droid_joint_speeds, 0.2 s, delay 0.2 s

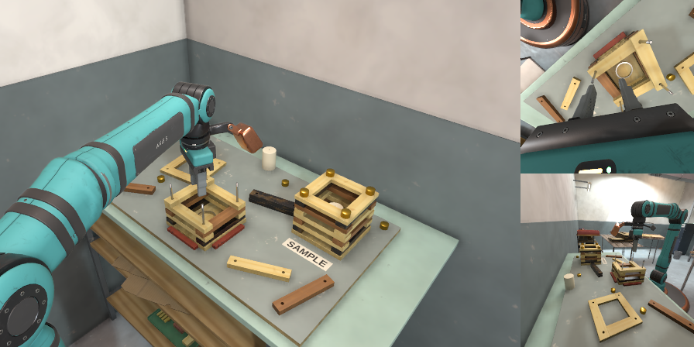R joints -29 -9 104 0 85 46, 498 248 192, 0 1 -100, 29 96 1, 41. Base. Camera 43 -439 789, 58 59 -57, 73 -69 2

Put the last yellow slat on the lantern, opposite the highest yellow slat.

[0.37, -0.06, 0.19, 0.03, -0.14, 0.29, 0.62, 0.000, 0.000, 0.00]
